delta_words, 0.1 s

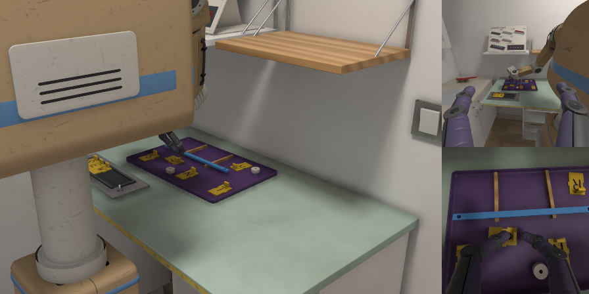R -135 566 1401, 39 87 31, 62 0 -79, 17, tips 0 -17 146, 0 16 147. L -618 169 828, 67 7 74, 75 -2 -67, 126, tips 0 75 146, 0 -74 147. Base. Camera 614, 0 37 93, 100 1 0

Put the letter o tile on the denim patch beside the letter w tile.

R down 13 tipaway 0 close 1i500500500 L right 0 tipaway 0 B500500500
